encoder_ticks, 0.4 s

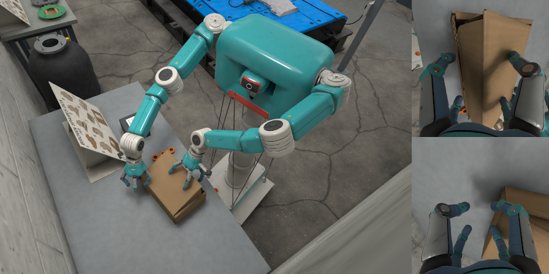R joints 73 12 -68 21 83 -59 -118, 659 -139 941, 24 17 -96, -73 68 -6, 53, tips 0 -33 123, 33 0 123, 0 33 123, -33 0 123. L joints 92 15 -107 81 69 -53 -45, 503 -8 963, 39 -5 -92, 73 62 28, 113, tips 0 65 122, 62 0 123, 0 -61 123, -66 0 123. Torso joints 586. Base. Camera 874 370 1953, -47 -37 -80, -66 75 5
2877,2189,1274,2290,2992,1382,709,53,0,-33,123,33,0,123,0,33,123,-33,0,123,3096,2220,833,2970,2835,1440,1539,113,0,65,122,62,0,123,0,-61,123,-66,0,123,586,0,0,2048

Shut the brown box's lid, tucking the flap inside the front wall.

2877,2184,1276,2280,2994,1383,702,53,0,-33,124,33,0,123,0,33,123,-33,0,123,3064,2192,798,2970,2753,1454,1616,120,0,69,122,64,0,123,0,-64,123,-67,0,123,587,0,0,2048
